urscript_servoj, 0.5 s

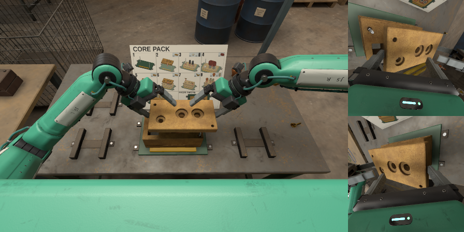R joints 97 55 -109 127 -80 44 64, 449 -113 217, 0 58 -82, 0 -82 -58, 110. L joints 39 32 -41 126 -106 90 71, 449 51 217, 0 -58 -81, 1 -81 58, 110. Torso joints 744. Base. Head 0 57. Camera 126 0 671, 54 0 -84, 0 -100 0
servoj([1.6904, 0.9639, -1.9091, 2.2163, -1.3978, 0.7630, 1.1164]) # right
rq_move(0) # right
servoj([0.6814, 0.5659, -0.7199, 2.1967, -1.8528, 1.5681, 1.2328]) # left
rq_move(0) # left
set_torso([0.744])
set_base([0.000, 0.000, 0.0000])
set_head([-0.0003, 0.9947])

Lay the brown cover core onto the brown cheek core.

servoj([1.6406, 0.8553, -1.8981, 2.1927, -1.4564, 0.6516, 1.1987]) # right
servoj([0.5993, 0.6388, -0.6533, 2.2013, -1.7975, 1.4778, 1.1361]) # left
set_base([0.000, 0.000, -0.0003])
set_head([-0.0003, 0.9933])
